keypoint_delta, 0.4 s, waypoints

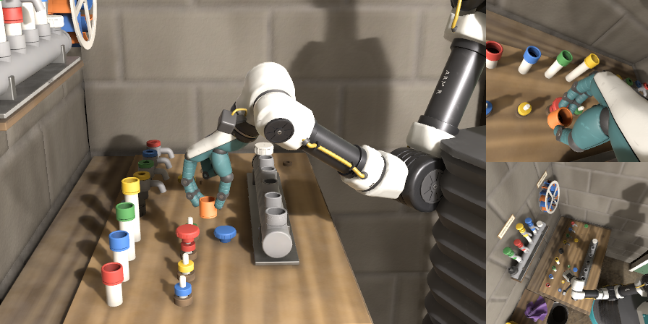R -59 406 965, 0 100 0, -88 0 47, 23, tips 15 28 124, 23 66 125, 7 66 125, -11 43 56, -22 42 51. Base. Camera 552, 0 33 94, 100 0 0

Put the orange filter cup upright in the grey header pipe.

R582498537489501516509500483t501511498i499494499m500495498r500499500l501499500 B500500500
